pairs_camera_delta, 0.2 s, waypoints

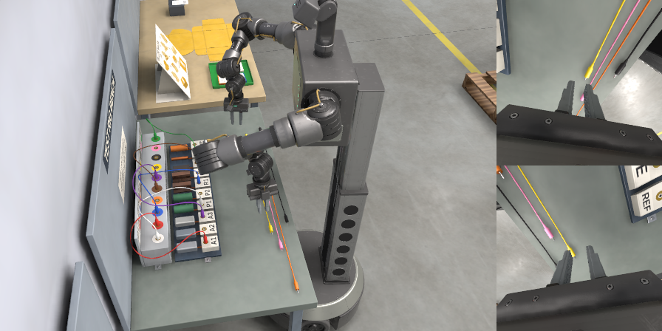R -54 -206 2197, 1 73 68, -100 -5 6, 26. L 58 170 1837, 6 83 56, 95 -21 21, 18. Base. Camera 1494, -2 -73 -68

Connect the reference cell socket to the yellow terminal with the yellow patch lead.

R: position x=+29 y=+0 z=+50 rotation rx=+8.6 ry=-5.2 rz=-5.2 | L: position x=+21 y=+20 z=+12 rotation rx=-8.4 ry=+5.7 rz=+2.6 | base forward=+0 left=+0 turn_left=+0.0
